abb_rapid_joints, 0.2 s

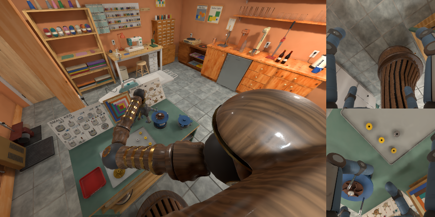R joints -47 59 88 97 -60 -96 -52, 677 -265 1032, 0 0 -100, 100 8 0, 41, tips 0 -33 165, 140 0 162, 0 28 163, -143 0 160. L joints 2 -48 51 122 35 -87 150, 50 563 866, 0 0 -100, 97 23 0, 195, tips 0 110 179, 110 0 179, 0 -110 179, -110 0 179. Torso joints 545. Base. Head -36 46. Camera 98 -45 1791, 56 -41 -72, -59 -81 0
T_ROB_R: MoveAbsJ [-47.3,59.2,87.5,97.2,-59.5,-96.0,-52.2], vmax, fine, tool0;
T_ROB_R: g_MoveTo 41.4;
T_ROB_R: Set_thumb [0.0,-33.4,165.1];
T_ROB_R: Set_index [140.4,-0.3,162.4];
T_ROB_R: Set_middle [0.4,27.6,162.8];
T_ROB_R: Set_ring [-143.1,0.3,160.2];
T_ROB_L: MoveAbsJ [1.7,-48.3,50.8,121.7,35.4,-86.7,150.1], vmax, fine, tool0;
T_ROB_L: g_MoveTo 195.4;
T_ROB_L: Set_thumb [0.0,109.7,178.8];
T_ROB_L: Set_index [109.8,0.0,178.8];
T_ROB_L: Set_middle [0.0,-109.7,178.9];
T_ROB_L: Set_ring [-109.8,0.0,178.8];
Set_torso [544.7];
Set_base [0.0,0.0,0.0];
Set_head [-36.1,45.8];

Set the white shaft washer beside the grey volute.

T_ROB_R: MoveAbsJ [-44.8,58.8,86.5,96.6,-59.3,-96.6,-54.7], vmax, fine, tool0;
T_ROB_R: g_MoveTo 33.6;
T_ROB_R: Set_thumb [0.0,-27.7,162.7];
T_ROB_R: Set_index [145.5,-0.4,157.0];
T_ROB_R: Set_middle [0.4,26.5,162.6];
T_ROB_R: Set_ring [-145.8,0.3,157.4];
